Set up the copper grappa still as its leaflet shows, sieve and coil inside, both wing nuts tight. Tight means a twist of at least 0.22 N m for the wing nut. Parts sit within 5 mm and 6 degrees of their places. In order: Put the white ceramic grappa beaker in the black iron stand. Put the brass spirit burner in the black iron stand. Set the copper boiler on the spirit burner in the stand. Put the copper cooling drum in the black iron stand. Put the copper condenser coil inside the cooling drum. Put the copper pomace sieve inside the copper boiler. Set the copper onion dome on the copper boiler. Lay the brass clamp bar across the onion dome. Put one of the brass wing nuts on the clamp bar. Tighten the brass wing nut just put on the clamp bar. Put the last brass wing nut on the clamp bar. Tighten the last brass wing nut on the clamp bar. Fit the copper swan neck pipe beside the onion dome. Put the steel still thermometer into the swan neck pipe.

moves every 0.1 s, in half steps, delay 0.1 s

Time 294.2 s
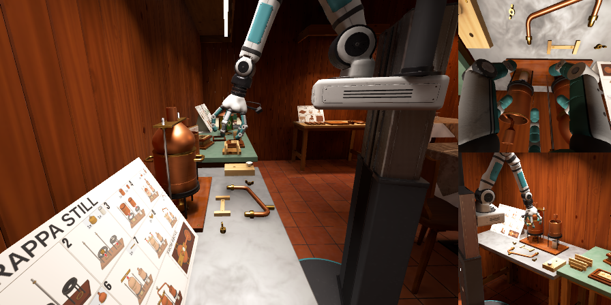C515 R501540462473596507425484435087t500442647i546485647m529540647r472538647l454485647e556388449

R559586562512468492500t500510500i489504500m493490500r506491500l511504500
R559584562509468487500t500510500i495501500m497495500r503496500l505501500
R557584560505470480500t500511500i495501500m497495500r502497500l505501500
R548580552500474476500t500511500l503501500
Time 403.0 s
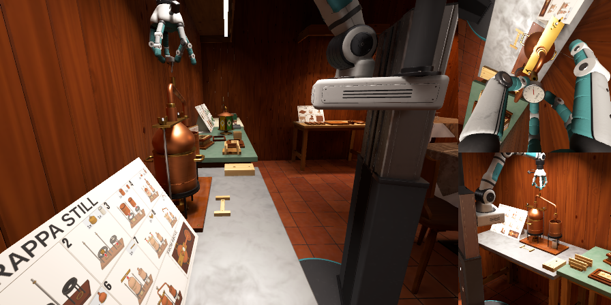C515 R452469435500600500410499543034t500473646i589471645m514520647r485519646l411471645e553389435

R504498501
hold
R503500500
R501508501501500496500
R501510501
R501506501500500497500
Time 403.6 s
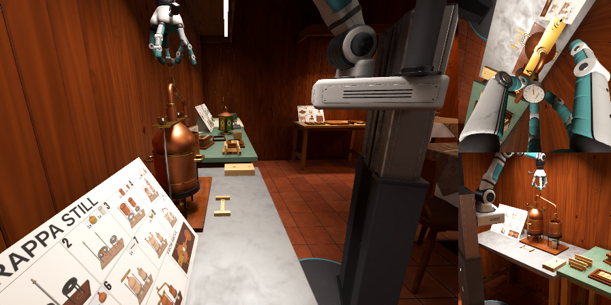C515 R452471434501600501410501543034t500473646i589471645m514520647r485519646l411471645e552390435

R504502501
hold
hold
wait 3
R503504503503500500500
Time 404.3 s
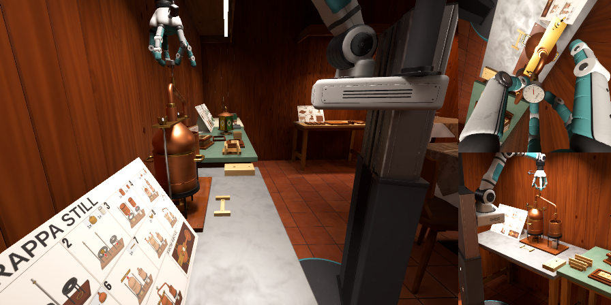C515 R452472434502600501410502543034t500473646i589471645m514520647r485519646l411471645e551390435

R503510503
R503508503m498495498
R503502503
R503500503
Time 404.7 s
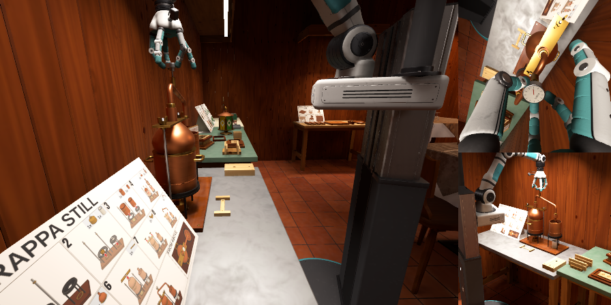C515 R452474435503600502410501543034t500473646i589471645m514520647r485519646l411471645e551391435

hold
hold
hold
R504504501
R504512501
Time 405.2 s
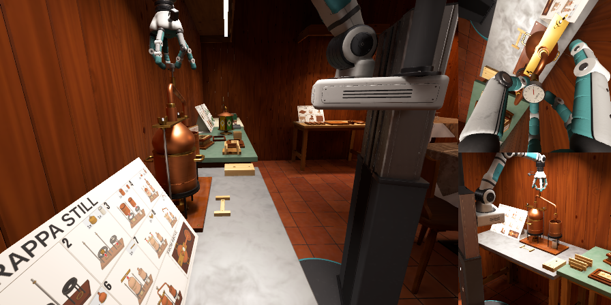C515 R452474435502600502410501543034t500473646i589471645m514520647r485519646l411471645e550391435

R503516500
R503516503
R503510503r503495498
R504504501
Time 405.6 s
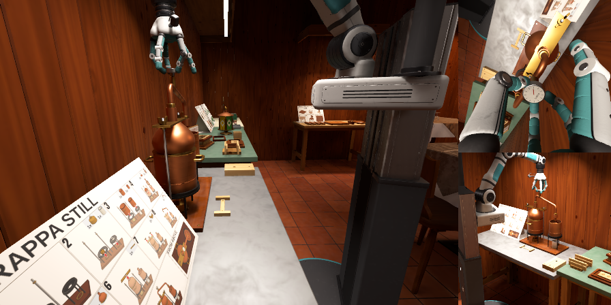C515 R452478435502600502410501543034t500473646i589471645m514520647r485520646l411471645e550391435

hold
hold
R503498503
hold
hold
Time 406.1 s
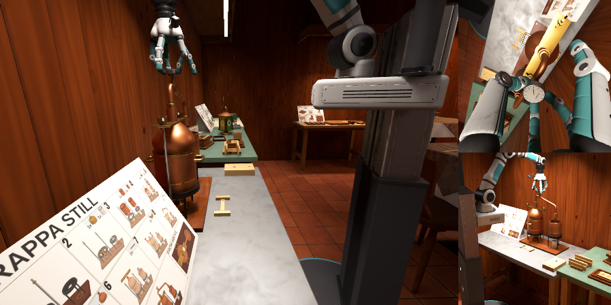C515 R452478435502600502410501543035t500474646i589471645m515520647r485520646l411471645e550391435

hold
Rt500504498m499497499r502497499
R503496500t500499500m500499500r500499500
Rm500501500r500501500
Rm500501500r499501500
Rt500500499m501501500
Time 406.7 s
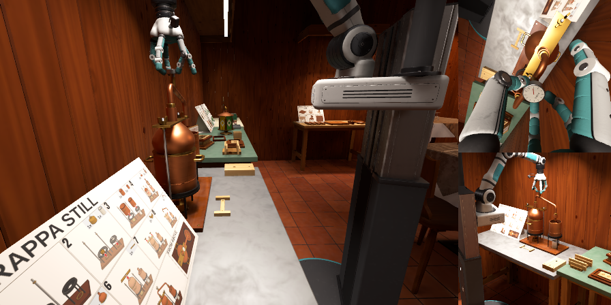C515 R452478434502600502410501543037t500472647i589471645m515521647r485521647l411471645e550391435

Rt500499500i502500499m501501500r499501500l498499499
Rt500495500i503499499m503504500r497504500l497499499
R503490503t500498500i507498497m502503500r499502500l493498497
R503470503t500496500i510496494m504505500r497504500l489496494
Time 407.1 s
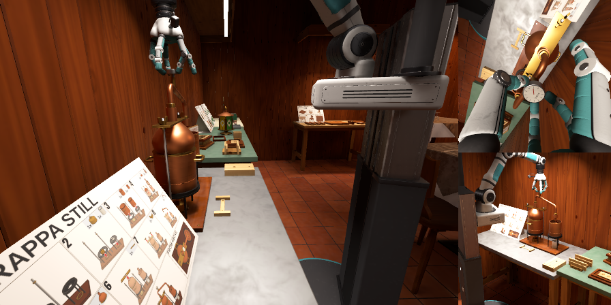C515 R452478434502600502410501543043t500469647i592470644m517523647r483523647l409471644e550391435

R511454502500500503500t500494500i513496492m504506500r496506500l488496492
R533452503501500511500t500490500i513496491m506508499r494508500l490497493
R557462503498500520500t500489500i511497492m507509499r493510500l491497493
R579488502498498523500t500489500i508497493m507510500r493510500l491497492
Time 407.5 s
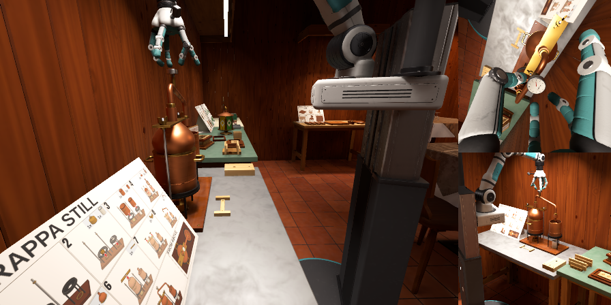C515 R456470435496600502410496543059t500461647i606466635m522530647r479530647l396466637e562384435

R589510503498498523500t500489500m507510500r493510500
R595512503498500514500t500490500i503499497m506509500r494509500l495498496
R595504503t500494500
R574500502498500496500
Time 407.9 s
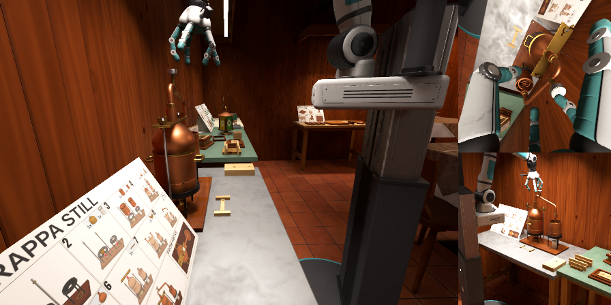C515 R475471435483599501411484542086t500448647i612464630m530541647r471541647l388464630e585377436

R550500502498500493500
R527500503
R511498502
hold
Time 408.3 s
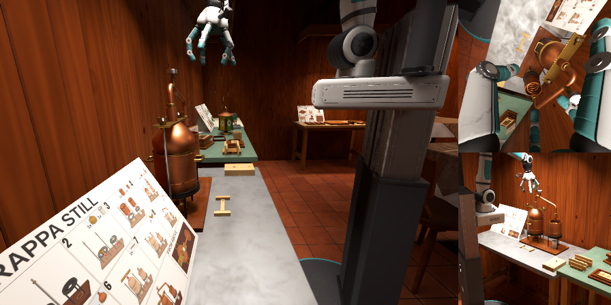C515 R484471435485599500410487542090t500447647i612464629m531543646r469543647l387463629e590376436

hold
hold
hold
hold
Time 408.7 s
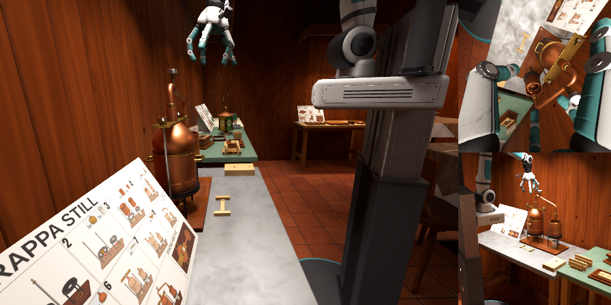C515 R484471435486599500410487542090t500447647i612464629m531543646r469543647l387463629e590376436

hold
hold
hold
hold
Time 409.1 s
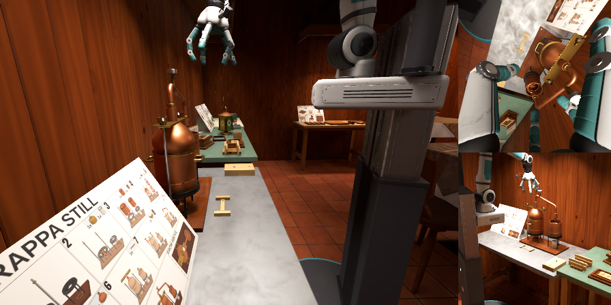C515 R484471435486599500410487542090t500447647i612464629m531543646r469543647l387463629e590376436

done
